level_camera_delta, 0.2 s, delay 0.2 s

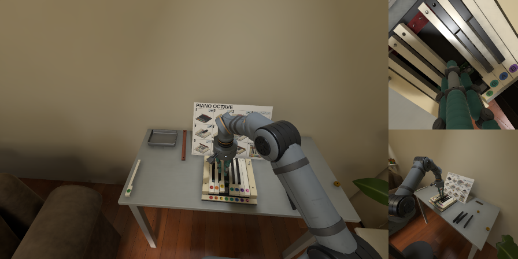R 144 727 513, 7 100 0, 99 -7 -9, 21. Base. Camera 797, 0 67 75, 100 0 0

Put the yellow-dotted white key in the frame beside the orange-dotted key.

R500509500500500500493 B500500500
